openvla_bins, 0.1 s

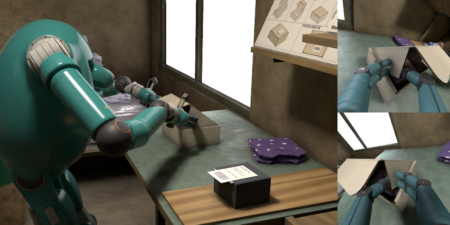R 75 23 1591, 45 11 89, 77 45 -45, 5, tips 0 -10 147, 12 10 147, -12 12 147. L 12 -20 1770, 87 41 -28, -27 -8 -96, 14, tips 0 17 147, 12 -13 147, -12 -16 147. Base. Camera 571, 0 -96 -27

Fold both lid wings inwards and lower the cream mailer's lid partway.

128 128 128 127 128 128 0 128 128 128 128 128 128 128 128 128 127 128 128 128 128 128 43 128 128 128 128 128 128 128 129 128 128 128 128
